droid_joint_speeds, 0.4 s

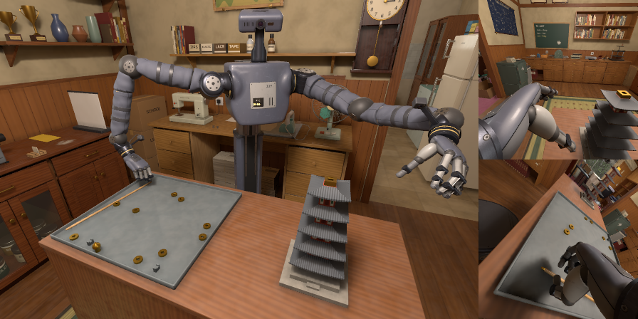R joints 19 109 -105 92 26 49 19, 116 -568 31, 0 0 -100, 71 70 0, 8, tips 17 31 106, 18 63 108, 6 43 74, -10 40 66, -22 39 59. L joints 73 17 -33 32 91 -58 -16, 787 145 293, 3 -70 -71, -93 24 -28, 96, tips 15 12 123, 21 -106 124, 4 -106 125, -13 -107 122, -28 -104 102. Torso joints 711. Base. Camera 1151 -387 580, -88 23 -42, 26 97 -1

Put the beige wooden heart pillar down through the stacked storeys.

[0.00, -0.02, 0.01, -0.02, 0.00, 0.00, 0.01, 0.91, 0.000, 0.000, 0.000, 0.000, 0.000, 0.000, 0.000, 0.000, 0.000, 0.000, 0.000, 0.000, 0.000, 0.000, 0.000, 0.00, 0.00, 0.00, -0.01, 0.00, 0.00, 0.00, 0.00, 0.000, 0.000, 0.000, 0.000, 0.000, 0.000, 0.000, 0.000, 0.000, 0.000, 0.000, 0.000, 0.000, 0.000, 0.000, 0.000, 0.000, 0.000, 0.000]
